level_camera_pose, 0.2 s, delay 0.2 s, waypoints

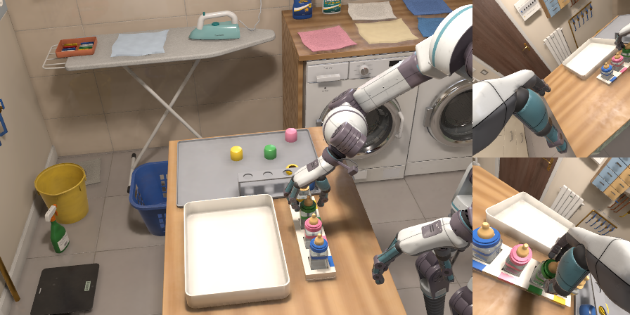R 155 1151 1266, 1 100 0, -100 1 -1, 55, tips 17 20 152, 31 95 155, 6 96 154. L 324 916 771, 0 100 -1, 99 0 -13, 119, tips 21 14 152, 30 -130 154, 6 -130 154. Base. Camera 1268, -4 60 80, 100 6 0
R539788567501600500400501499055t500500500i500500500m500500500 L581729443500600499599500487119t500500500i500500500m500500500 B500500500

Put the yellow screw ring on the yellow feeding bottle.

R539783567501600500400501497061t504497500i500503500m500502500 L581729443500600500599500488119
